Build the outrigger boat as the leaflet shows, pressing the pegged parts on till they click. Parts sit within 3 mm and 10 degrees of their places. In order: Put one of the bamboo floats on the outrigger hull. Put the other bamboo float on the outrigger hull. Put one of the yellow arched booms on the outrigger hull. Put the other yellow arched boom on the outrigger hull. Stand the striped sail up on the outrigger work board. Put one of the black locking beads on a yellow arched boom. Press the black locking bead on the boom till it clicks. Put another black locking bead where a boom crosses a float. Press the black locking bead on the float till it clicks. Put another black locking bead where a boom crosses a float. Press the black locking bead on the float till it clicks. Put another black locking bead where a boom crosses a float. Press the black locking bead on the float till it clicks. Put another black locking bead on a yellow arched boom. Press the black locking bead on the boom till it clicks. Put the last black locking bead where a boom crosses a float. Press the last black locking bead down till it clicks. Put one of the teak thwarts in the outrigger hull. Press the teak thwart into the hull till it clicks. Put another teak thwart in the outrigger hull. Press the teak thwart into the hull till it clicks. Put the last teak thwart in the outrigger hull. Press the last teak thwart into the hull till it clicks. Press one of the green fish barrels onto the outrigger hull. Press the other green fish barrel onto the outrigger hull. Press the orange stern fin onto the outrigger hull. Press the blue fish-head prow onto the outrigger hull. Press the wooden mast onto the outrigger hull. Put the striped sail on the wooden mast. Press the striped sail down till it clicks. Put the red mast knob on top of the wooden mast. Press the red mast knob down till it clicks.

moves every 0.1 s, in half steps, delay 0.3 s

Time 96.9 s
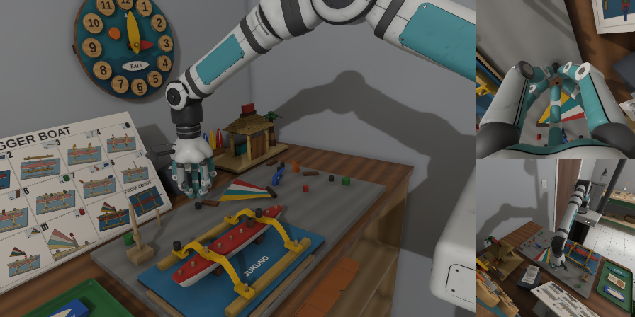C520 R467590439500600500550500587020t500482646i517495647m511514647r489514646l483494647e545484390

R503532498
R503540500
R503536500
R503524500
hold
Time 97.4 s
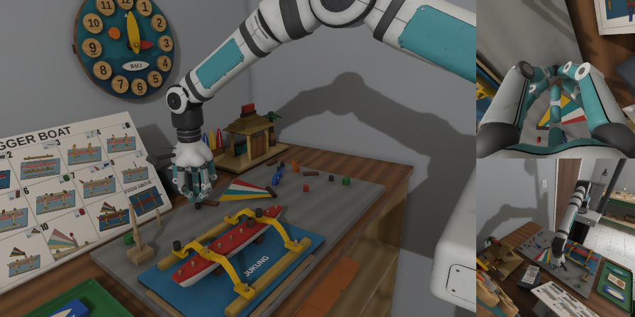C520 R467594439500600500550500587020t500482646i517495647m511514647r489514646l483494647e545485391

hold
Ri499500500m499499500l501501500
Rt500504501i496501500m497496500r502497501l505502500
Ri495501500m496495500r503496501
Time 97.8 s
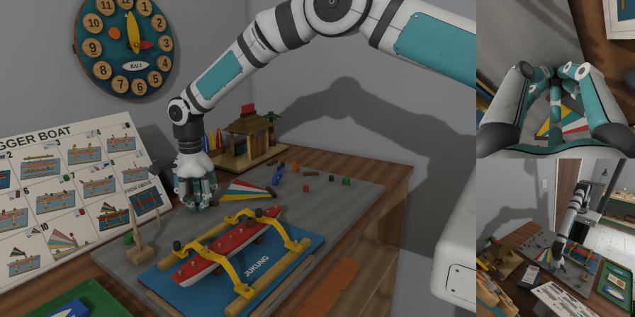C520 R467599439500600500550500587020t500482646i517495647m511514647r489514646l483494647e543488392

Rt500505500i495502500r503496500l506502500
Rt500506499i494502499m496495499r504495499l506502499
Rt500502499i497501499m498497498r502497498l503501498
Rt500505497i493502496m495493495r505493496l508503495
Rt500508495i489504493m492489492r508490493l512504492
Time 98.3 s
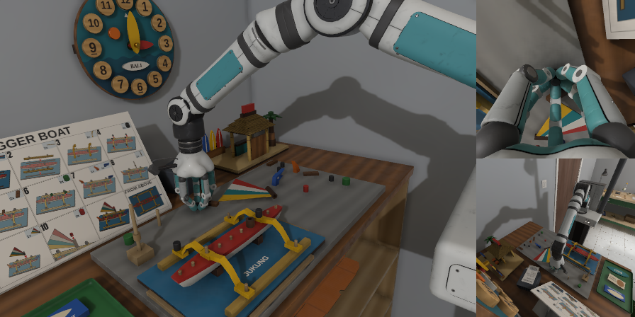C520 R467599439500600500550500587013t500486647i514496647m508511648r491512648l487496648e543488392

Rt500510494i487504491m491488491r509489491l514504491
R503492500t500509495i488504492r508489492
R503482500l513504492
R503466500500502500500m492489492
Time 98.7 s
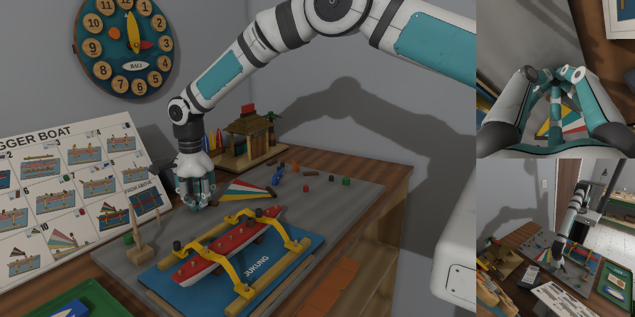C520 R467599439500600500550500587010t500487647i512496647m508510647r492511647l488496647e543488392

R503450498500508500500i489505493
R508432494500516500500
R513418488500524500500
R529430468500530500500
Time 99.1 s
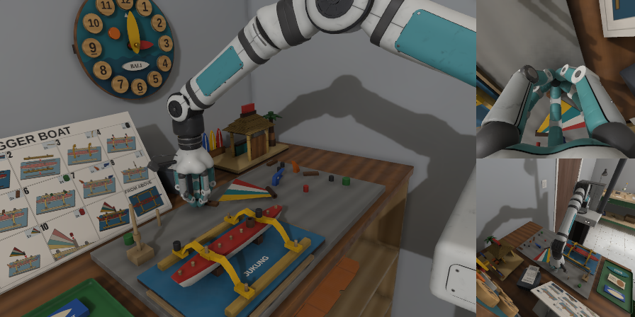C520 R467596439500600500551500586009t500487646i512496646m507510647r492511647l488496647e544486391

R546456445500532500500
R558478431500534500500
R563490427500534500500
R561500429499530498500
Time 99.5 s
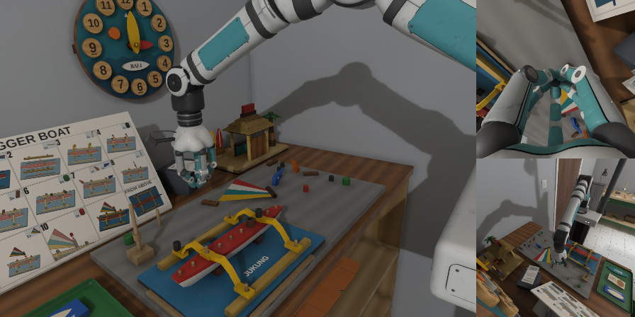C520 R470581436500600500564500576009t500487646i512496646m507510647r492511647l488496647e550476387

R559504433499526498500
R546510448500518500500
R529516468498510501500
R515516484497504500500
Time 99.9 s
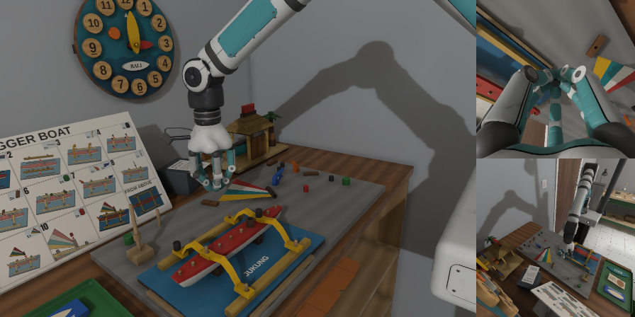C520 R482578420500600501581500558009t500487646i512496646m507510647r492511647l488496647e559463378

R506506495499502498500
hold
R503498500
hold
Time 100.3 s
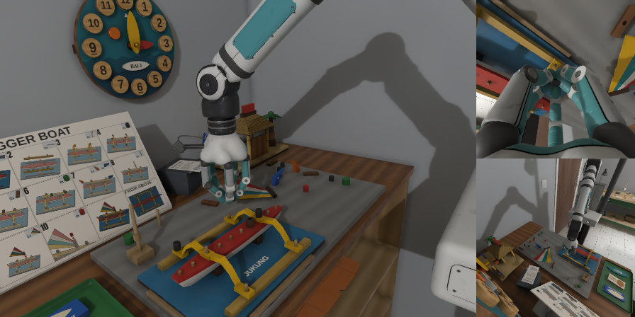C520 R489581412499600500586500550009t500487646i512496646m507510647r492511647l488496647e563459374

hold
R501506502
R501516502
R501520502
R502520499500500503500i489506493l513503492
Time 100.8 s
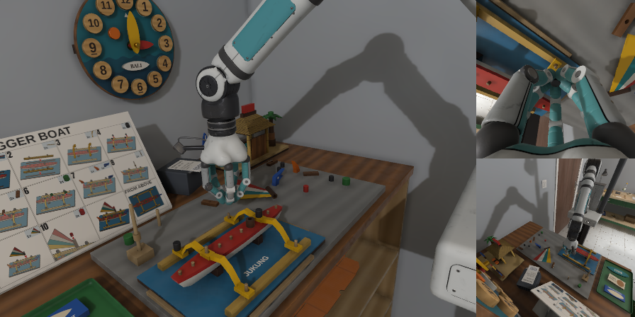C520 R489582412500600500587500550009t500487646i512496646m507510647r492511647l488496647e563459374

R502520499
R503520500
R501520502
R503518500
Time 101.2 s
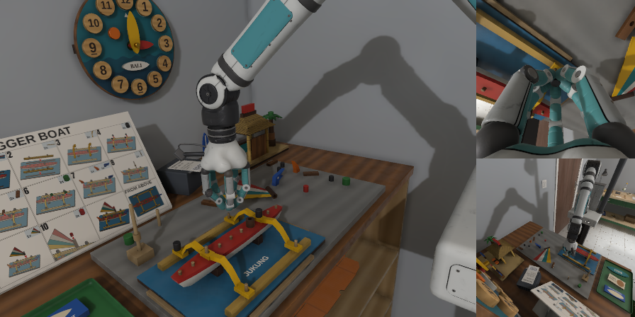C520 R489586412499600500587501550009t500487646i512496646m507510647r492511647l488496647e561461375

hold
R503502500
hold
hold
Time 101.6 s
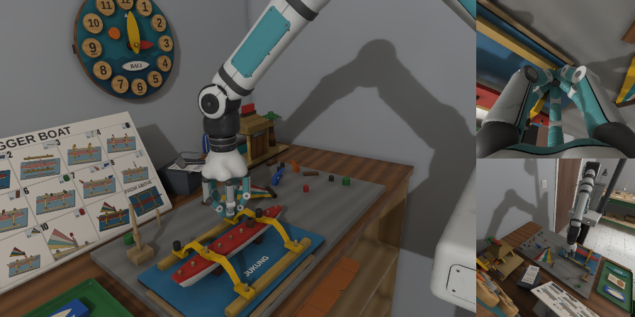C520 R489591412499600500587501550009t500487646i512496646m507510647r492511647l488496647e559462376

Rt500506497i492504496m494492495r505491495l510503495
Rt500502499i497501498m498497498r502497498l503501498
Rt500499500i501500500m500501500r500501500l499500500
Rr500501500
Rt500499500i501500500m500501500r500501500
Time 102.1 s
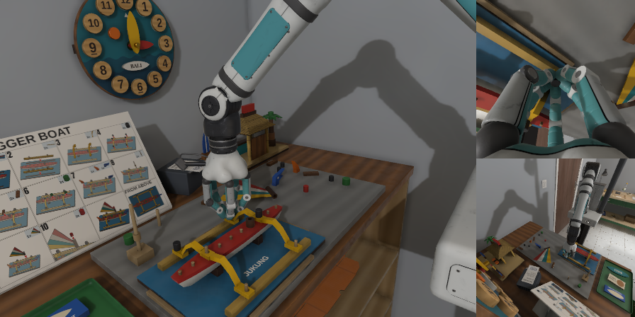C520 R489591412499600500587501550009t500487646i512496646m507510647r492510647l488496647e559463376

Rm501500500r500501500l499500500
Rt500497499i503499499m502502499r498502499l497499499
Rt500496499i504499499m503503499r497503499l496498499
Rt500497500i503499500m502503500r498502500l497499500
Rr499502500
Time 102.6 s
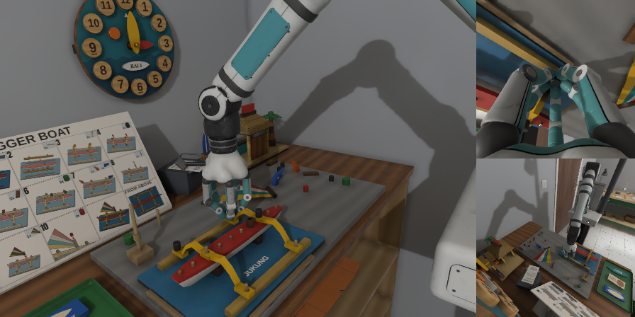C520 R489591412499600500587501550014t500485647i514495647m508512647r491512647l486495647e559463376

R503496500
R503486500
R502476499
R502472499
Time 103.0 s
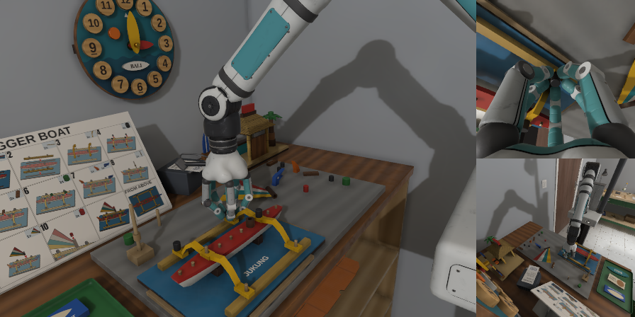C520 R489591412499600500587501550020t500482647i517494646m511514647r489515647l483494647e559463376

R503474500
R503484500500500497500
hold
R502500499500500500500
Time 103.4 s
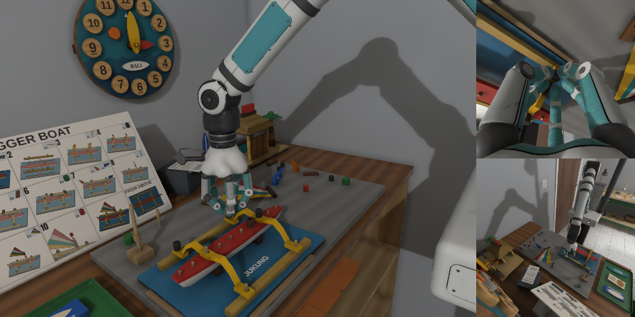C520 R489587412499600500587501550021t500482647i517494646m511515647r489515646l482494647e560461376

R503498500
Rt500502500i499500500m498498500r501499500l502501500
Rt500505500i496501500m497495500r503496500l505502500
Rt500505500m496495500l505502500
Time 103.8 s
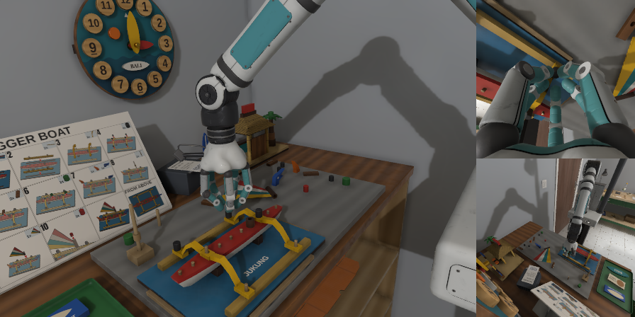C520 R489586412500600500587500550021t500482647i517494646m511515647r489515646l482494647e561461375

Rt500505500i495502500m496495499r503496500l506502499
Rt500505500i495502500m496495499r503496500l506502499
Rt500505500i495502500m496495500r503496500l506502500
Rt500506500i495502500m496495501r503495500
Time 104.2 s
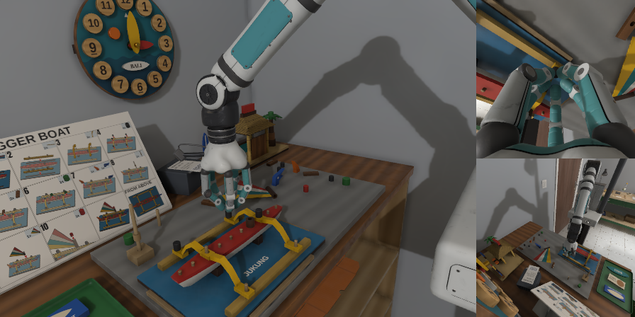C520 R489586412500600500587500550013t500486647i515495647m508511647r491513647l486496647e561461375

Rt500506499i494502499m496494501r504495499l507502501
R503500500t500506499i491503501m496494500r505493501l508502501
R503506500t500506497i491503498m495493497r506492498l509502497
R503514500t500508496i490503494m493490495r506491494l511503495
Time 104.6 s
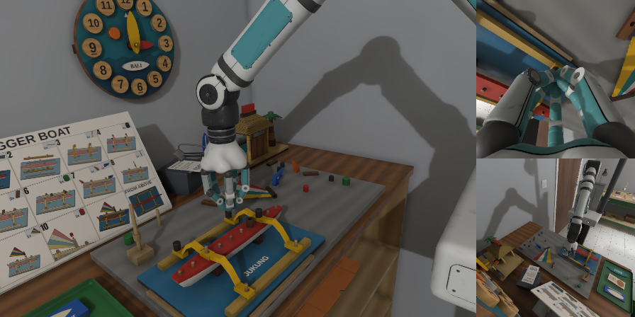C520 R489586412500600500587500550006t500490648i512496648m506508649r492510648l489497648e561461375

R503520500l511503495
R503522500t500509496i491503493r506492493l511503495
R502528499t500508496
R503534498r506491494l510503495
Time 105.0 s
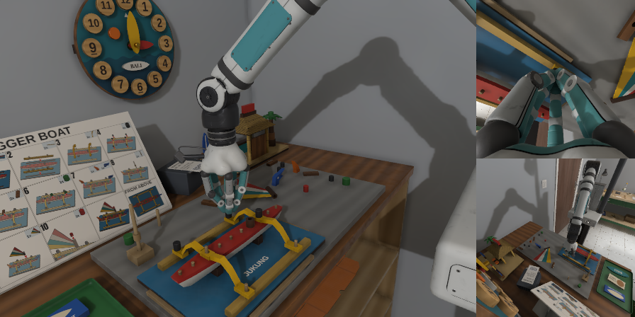C520 R489587412500600500587500550004t500490649i510497651m505507651r493509651l491497651e560461376

Rt500513492i483506488m489483489r511484488l519506489
R504534499t500526481i465511471m477467471r522470471l539512471
Rt500537468i454515450m468455447r529460449l552516447
Rt500537467i453515448m468455444r529460447l553516444
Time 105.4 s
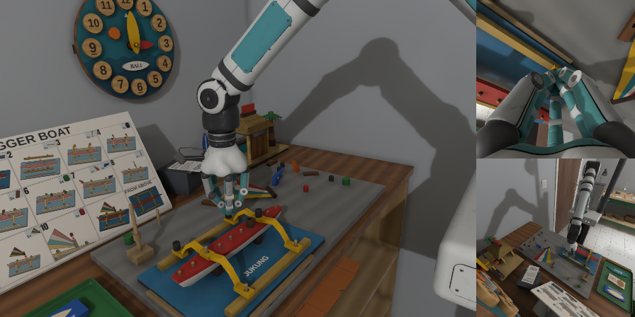C520 R489588412499600501587500550003t500491649i511497649m504506651r493510649l491498651e559462376

Ri454515448m468456444
Rm468456443
R504526499t500534471i456514452m469458448r527463452l549515448
R504506499t500519484i471510473m480473473r518475473l533510471
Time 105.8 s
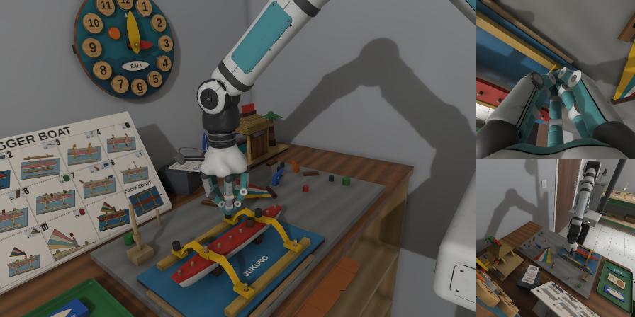C520 R489588412499600501587500550000t500494647i509497648m503504650r494507648l493498650e559462376

R506484501t500494497i498501493m496495490r501498493l502501491
R508462504t500483500i514496499m512516499r491511499l481495500
R521450514t500484501i514496500m513517500r491510500l484496498
R547454532t500488502m510514500l487497500
R567466549
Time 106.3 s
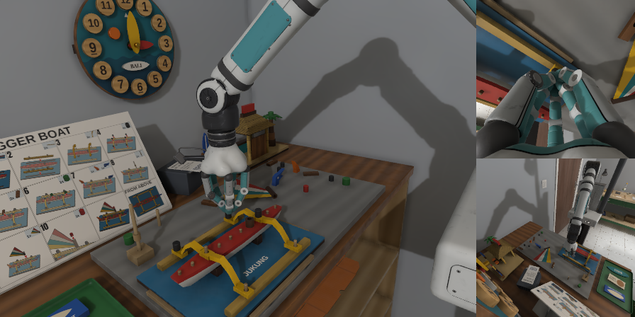C520 R489587412500600500587500550000t500492646i510496647m503504649r493508647l492498649e560461375

R577482559i502500500r499502500l498499499
R583496563l500499500
R583500563i499500500r501501500
R583500563
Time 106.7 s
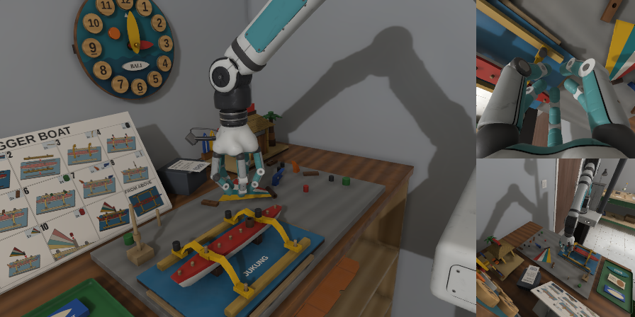C520 R497578419500600500587500550030t500477647i523493647m513518647r485518647l477494647e569456375

R583498563l501500500
R583498563t500501500i499500500r501500500
R583500563
R583500563
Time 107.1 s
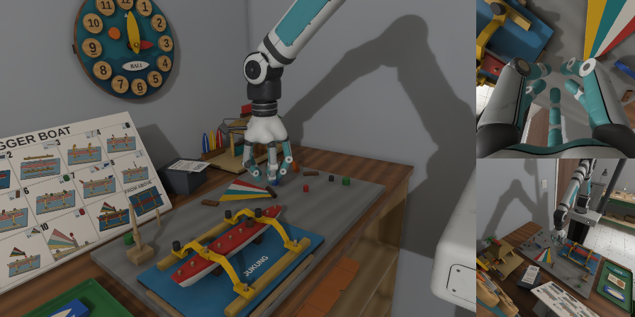C520 R515577432499600500587501550031t500476647i523493647m514519646r486519647l477493647e577453379

R583498563
R583498563
R583500563
R583500563
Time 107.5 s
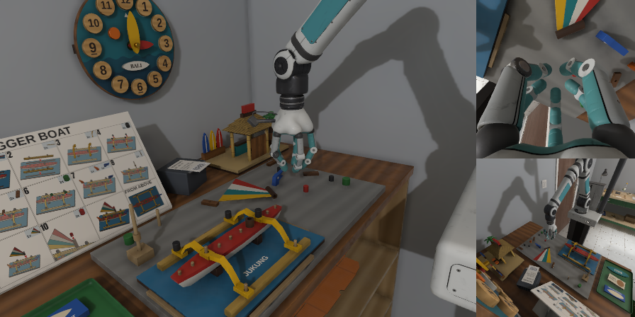C520 R533577446499600500587501550030t500477647i522493647m514519646r486519647l478493647e583453383

R583502563
R576514558
R559538545
R540556530
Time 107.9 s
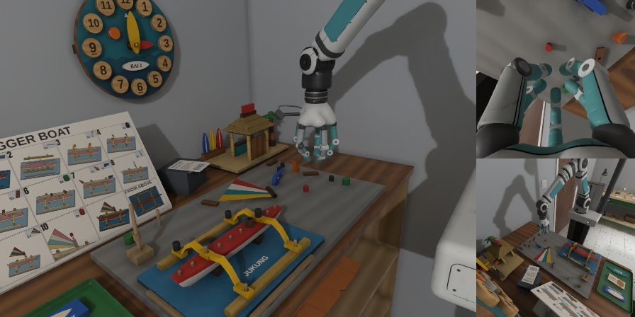C520 R551577460499600500587501550030t500477647i522493647m514519646r486519647l478493647e589453388

R521554514
R507538502
R502518496
hold
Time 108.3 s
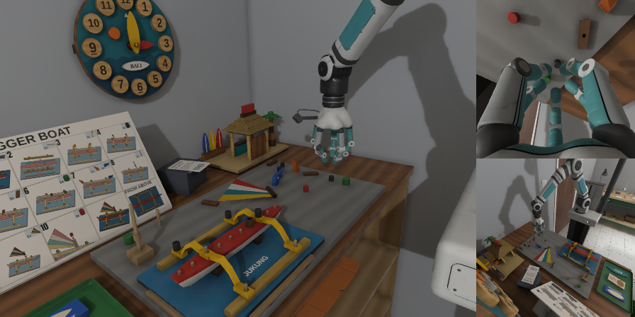C520 R564585471500600499587501550030t500477647i522493647m514519646r486519647l478493647e592458397

hold
hold
R500498500
hold
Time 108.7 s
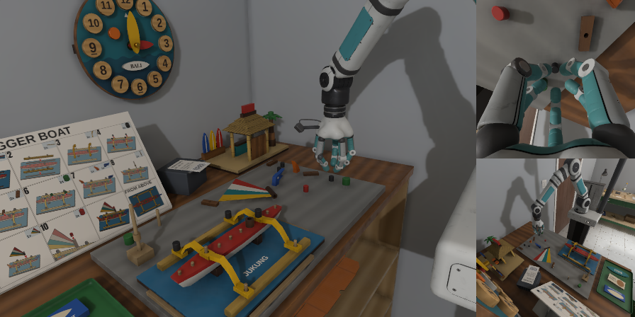C520 R565591471500600500587500550030t500477647i522493647m514519646r486519647l478493647e591460400

R500514497
R500532497
R500540497
R502536499
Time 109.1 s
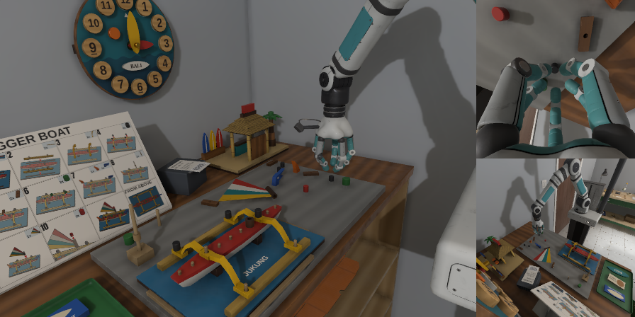C520 R565591471500600500587500550030t500477647i522493647m514519646r486519647l478493647e591460400

R502522499
hold
hold
hold
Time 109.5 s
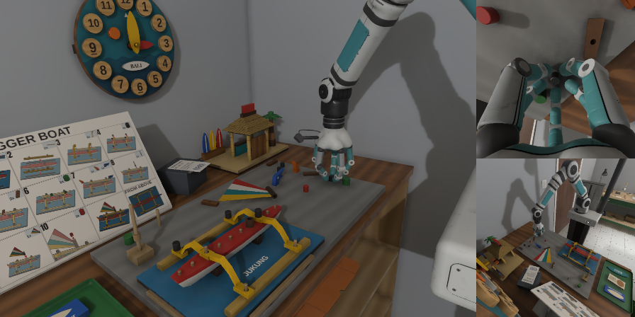C520 R565599471500600500587500550030t500477647i522493647m514519646r486519647l478493647e589463404

hold
hold
R500498500
R499498498
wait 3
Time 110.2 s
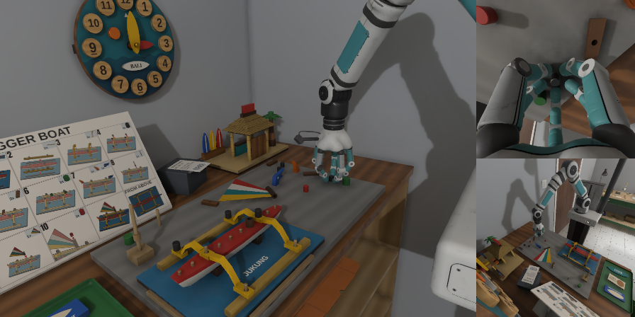C520 R565599471500600500587500550030t500477647i522493647m514519646r486519647l478493647e589463404

Rt500503500i497501500m499498500r502497500l504501500
Rt500505500i495502500m497496500r503496500l506501500
Rt500505500i495502500r503496500
Rt500505500i495502500m497496500r503495500l506502499
Rt500505500i495502500m497496500r503495500l506502499
Rt500505500i494502500m497496500r503495500l506502500
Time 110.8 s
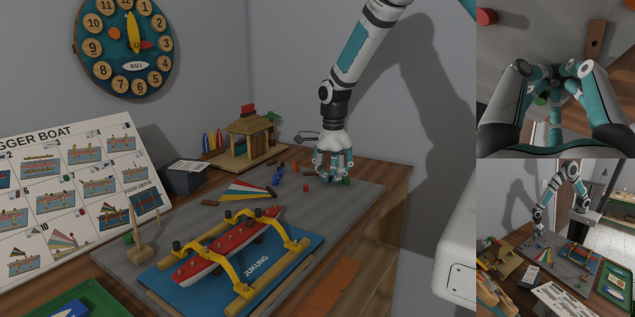C520 R564599471500600500587500550026t500480647i520493647m513518647r488517647l480494647e589463404

Rt500505500i494502500m497496500r504495500l505502500
Rt500505500i494502500m497496500r504495500l505502500
Rt500502498i496501497m498497498r503497497l504501497
Rt500505496i491503494m495493495r505493494l509503494
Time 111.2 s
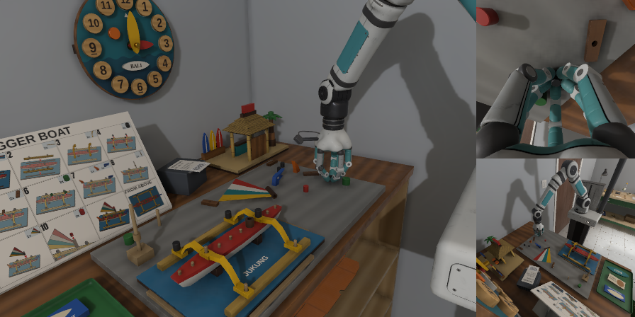C520 R564599471500600500587500550014t500486647i514496647m510513647r491512647l487496647e589463404

Rt500508494i487504491m493490492r508489491l513504491
Rr508489492
R502496499i487504492m493490493
R502486499500498500500l511505493
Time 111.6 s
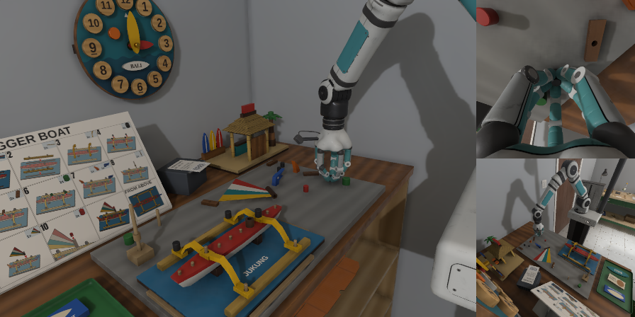C520 R564599471500600500587500550011t500487647i513496647m509512647r492511647l488496647e589463404

R502470499
R502450499500496500500
R500432493500492500500
R492418479500490500500
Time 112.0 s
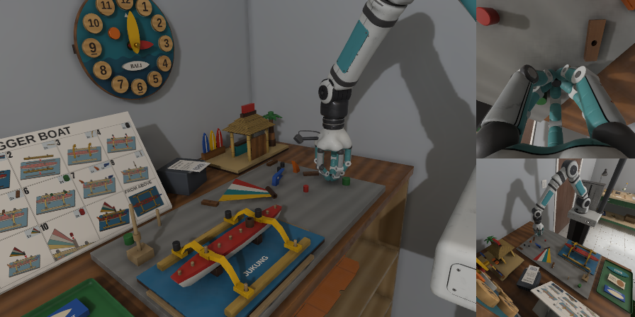C520 R564598471500600500586500550010t500488646i512496647m508511646r492510647l489496646e589463404

R481424459500488500500
R470452430500484500500
R461480412500482500500
R456494405498482501500
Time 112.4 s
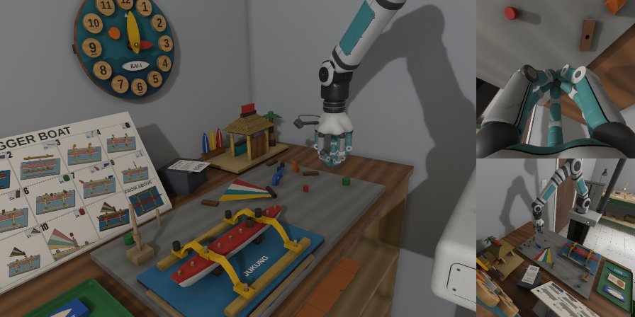C520 R564584469500600500584500555010t500488646i512496647m508511646r492510647l489496646e592457396

R456498405498482501500
R459500406500482500500
R459500406500480500500
R458498404498480501500
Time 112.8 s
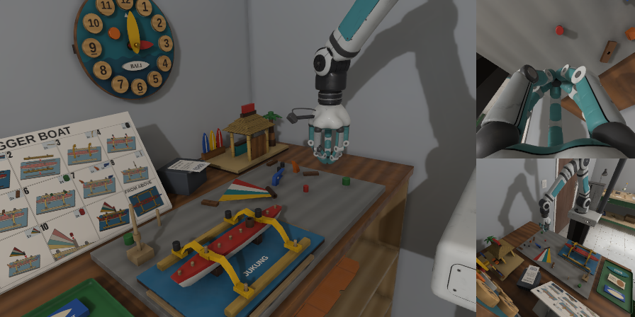C520 R555578452500600501576500565010t500488646i512496647m508511646r492510647l489496646e592450382

R458498404498480501500
R459498406497480500500
R457498407497482500500
R457498407498482501500
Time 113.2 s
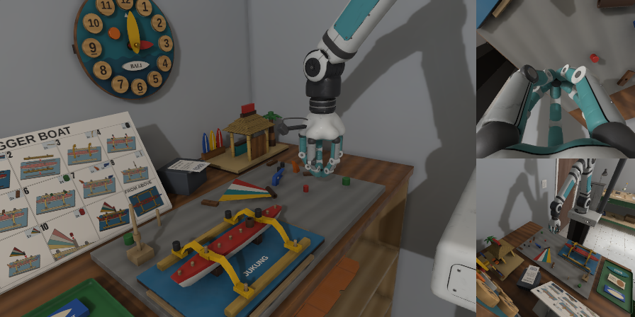C520 R545578431500600501566499576010t500488646i512496647m508511646r492510647l489496646e592447372

R459498406498482501500
R459500406498484501500
R457500410498484501500
R459502413498486501500
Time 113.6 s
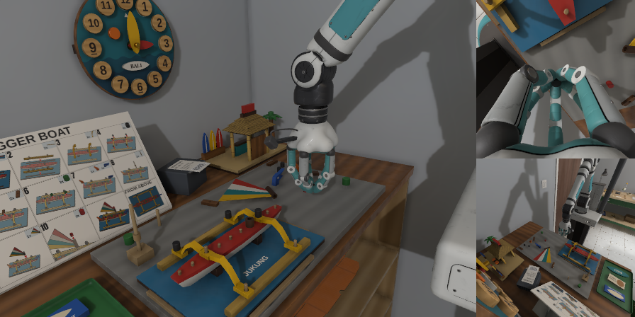C520 R535578410500600501554499584010t500488646i512496647m508511646r492510647l489496646e593445364

R465506424498490501500
R476516445498494501500
R487518470498496501500
R496510491
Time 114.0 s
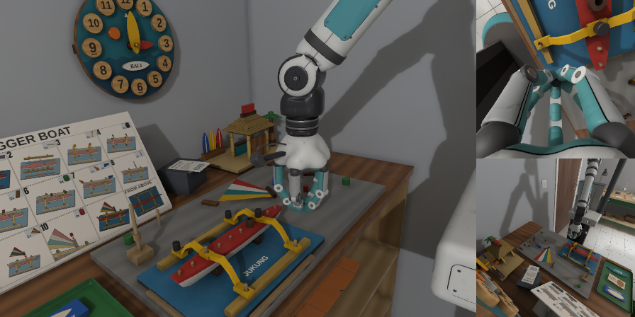C520 R526578390500600501543499590010t500488646i512496647m508511646r492510647l489496646e592444358

R500502500
hold
hold
hold
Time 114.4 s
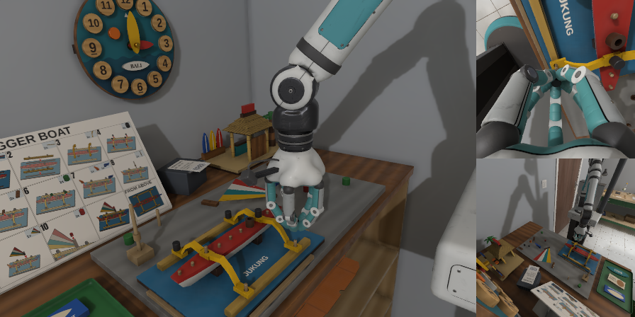C520 R522582382500600501540499592010t500488646i512496647m508511646r492510647l489496646e588445358

Rt500507497m494490493r507489493l511506493
hold
hold
R504508502
R505518504
